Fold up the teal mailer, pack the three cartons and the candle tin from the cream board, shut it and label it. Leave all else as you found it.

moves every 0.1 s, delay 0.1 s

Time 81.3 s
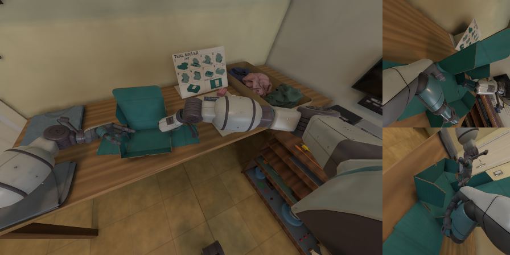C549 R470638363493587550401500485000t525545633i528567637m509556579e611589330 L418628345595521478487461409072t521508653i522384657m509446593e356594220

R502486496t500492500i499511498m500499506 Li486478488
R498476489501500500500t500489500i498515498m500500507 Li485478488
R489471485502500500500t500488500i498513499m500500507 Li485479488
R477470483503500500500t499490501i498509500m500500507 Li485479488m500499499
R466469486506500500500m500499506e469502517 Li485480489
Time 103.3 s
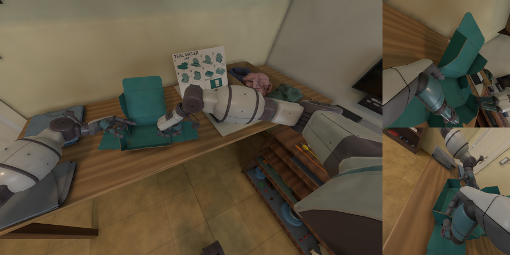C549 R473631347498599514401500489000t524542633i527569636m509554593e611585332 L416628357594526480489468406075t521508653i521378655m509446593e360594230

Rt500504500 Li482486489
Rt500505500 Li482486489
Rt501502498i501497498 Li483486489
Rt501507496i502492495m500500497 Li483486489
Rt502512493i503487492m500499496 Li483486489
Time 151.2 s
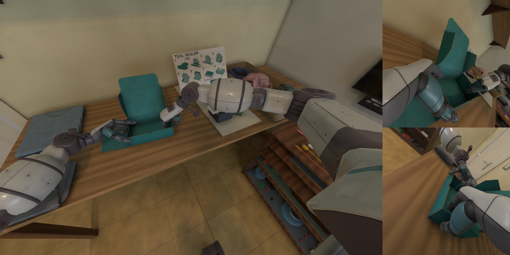C549 R469640371492598518404497473003t522538653i525569652m508555571e604576340 L418633357594534503505496400076t522504653i521370653m508446592e361603217

Rt500493499i498513502m500500516 Li489500496
Rt500488499i497518502m500500519 Lt501495501i489500496
Rt500484500i498518502m500502525 Li489500496
R503524503497500500500t499489501i498513501m500502523 Lt501494501i489500496
Rt500495501i499506501m500503523 Li489500496
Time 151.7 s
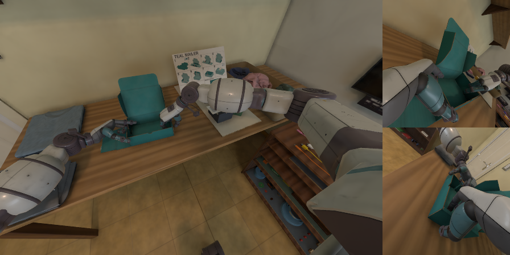C549 R469639371491598518404497473030t522523653i522592654m509554578e604576340 L418633357594534503505496400076t522504654i521370653m508446592e361603218

Rm499504522 Li489500496
Rt500501500m499507529 Li489500496m500500501
Rm498507529 Lt501494501i489500496
R500530502m498508528 Li489500496
Rm498508526 Li489501497
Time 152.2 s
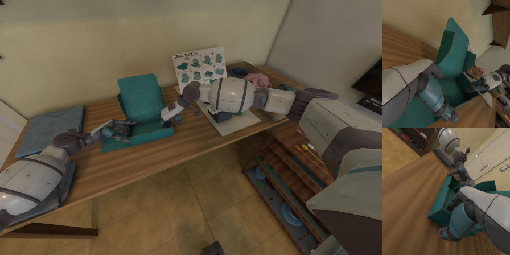C549 R470638372490598518404495473030t521522653i521593655m509553586e605576339 L418633357594534503505496400075t521504654i521370652m508446593e360603218

Rm500510525 Li489501497
Rm500511525 Li489501497
Rm499512525 Li490501497
R497530501497500495500 Li490501497
R495523500498500492500m496511524 Li490501497
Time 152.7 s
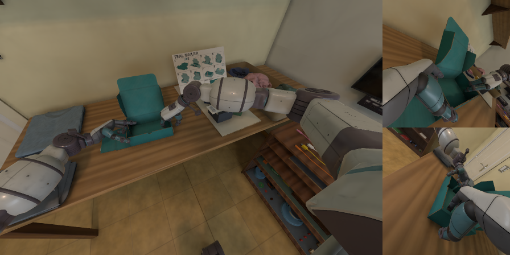C549 R470637372489598518404495473031t521522653i521593655m513555591e605576339 L418633357594534503505496400075t521504654i520370652m508446593e360603218

R492517499499500490500 Li490501497
R489514499499500490500 Li490501497m501499501
R489514499499501491500m498511518 Li490501497
R492504502500501494500m499502504 Lt501494502i490500497
R493501500501501496500m500494490 Li490498496
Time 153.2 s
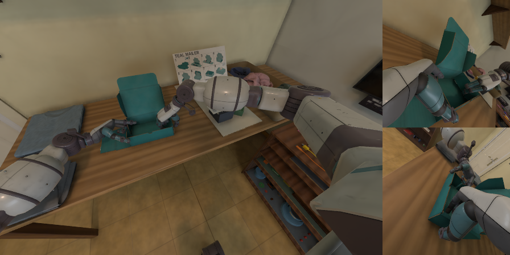C549 R468639370501598518404506474036t521522653i526591655m507566614e600575341 L418633356594534503505496400076t522506653i521373653m509446592e361603216

R493502500501500496500i496503499m500490485 Li490498496
R492505500501500496500i498504499m500491486e488496506 Li491497496m499499501
R491510500501501495500i499503499 Lt501493501i491497496
R493513499500501496500i500501500m499499497 Lt500494501i490497496
R495514500m499499497 Li490497495
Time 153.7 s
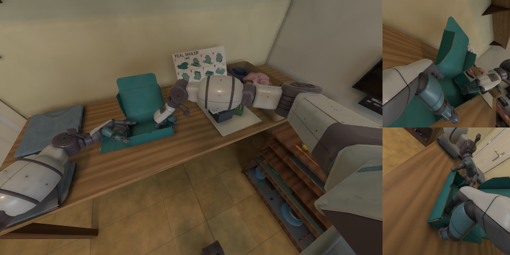C549 R465641369508598520404513476034t521520653i523593654m507556598e594574344 L418633356594534503505496400076t522506654i521372653m509446593e361603216

R497514501500500499500m500499497 Li490497495m499498501
R498515501t501504500m500499496 Li490497495
R499516502t501505500i500498500m501499496 Lt500495501i490497495
R500516502t501511499i500495500m501499496 Li490497496
Rt502516498i501490499m501499496 Li490497496
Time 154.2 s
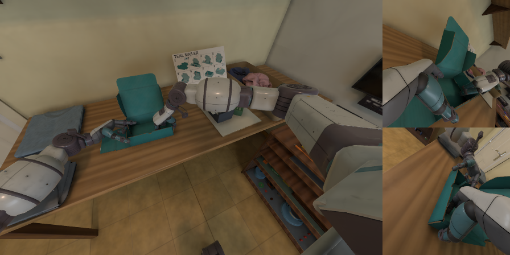C549 R464642369507598521404512475035t521518653i523591654m507555593e593576344 L418633356594534503505496400077t521505654i521370652m508445593e360603217

Rt502520497i501487498m500500496 Lt500496501i490498496
Rt502518498i501488499m501500496 Li490498496m500500501
Rt502518498i501490499m501500496 Lt500497500i490498495
R499510505500499495500t503527495i503484496m501500496 Li490498495
R500505508501497492500t503533493i503479494m500500496 Li490498496
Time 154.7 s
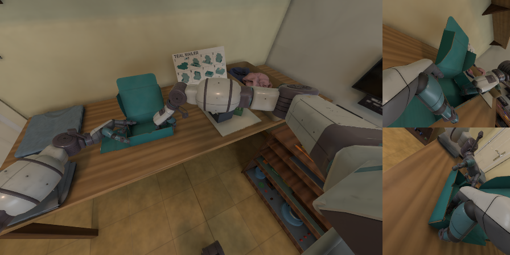C549 R464643369507598521404512476029t520520653i523585654m509555587e593576344 L418633356594534503505496400077t521505654i521370652m509445593e360603217

R500500510502496491500t503534492i504476493m500500496 Li490498496
R498494510502496491500t502531492m500500496 Li490498496
R496493506502498491500t501526493i501491498m500500496 Lt500495501i490498496
R495495503503500491500t500524493i501493499m500501497 Lt500494502i490498496
R496500502504501490500t500525492i501492498 Lt501493502i491498496
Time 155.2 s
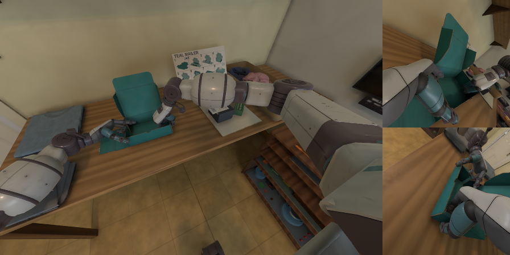C549 R466641372521594525408528473001t524539652i526565649m509555580e587572347 L417633356594534504505496400079t521507653i521370652m508445593e360603216

R496500502503501490500t500526492i502489497 Li491498496m500500501
R497501502503502490500t500526491i502487496m500500499e481490507 Lt501492501i491499496
R497500502503502491500 Li491499496
R498501501503501491500t501525491i503486494 Li491499496
R499502502503501492500 Lt501492502i491499497
